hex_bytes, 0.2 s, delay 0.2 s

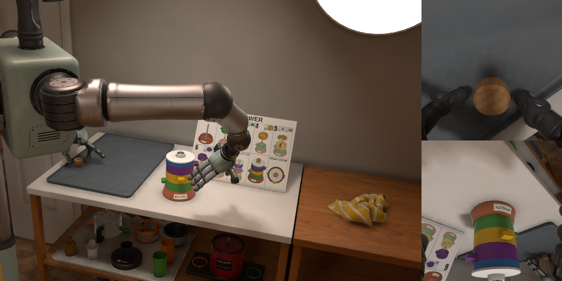R 48 769 1460, -32 84 44, -81 0 -59, 126, tips 0 -75 145, 23 74 147, 0 74 147, -23 74 147. L -519 899 1807, 0 100 0, -90 0 -44, 45, tips 0 32 145, 23 -102 129, 0 -30 146, -23 -98 133. Base. Camera 937, 2 39 92, 100 -6 0

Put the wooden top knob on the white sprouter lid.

800800800800800800000800800800800800800800800800800800800800800800800800800BD180082380D8007F28018007E780D800802800800800800
